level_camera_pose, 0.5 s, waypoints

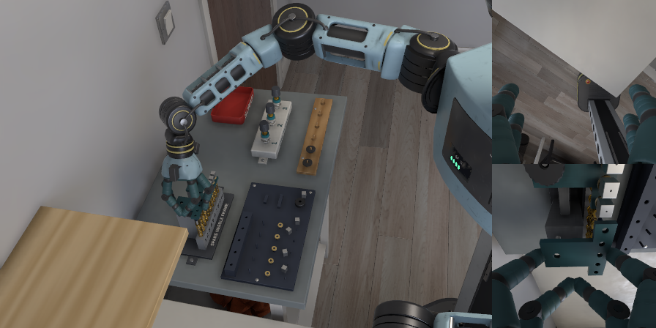R -245 946 763, -8 93 -37, 97 -2 -25, 60, tips 19 -36 130, 19 40 131, -19 5 130, -19 -5 130. L 103 787 253, 0 100 0, -35 0 94, 112, tips 19 66 131, 19 -66 131, -19 -66 131, -19 66 131. Base. Camera 1072, -8 73 68, 99 11 0
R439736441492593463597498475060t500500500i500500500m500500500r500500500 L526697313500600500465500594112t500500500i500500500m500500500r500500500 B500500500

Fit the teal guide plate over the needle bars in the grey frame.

R438741441493593464597498476045t500529492i500454484m500465473r500535473
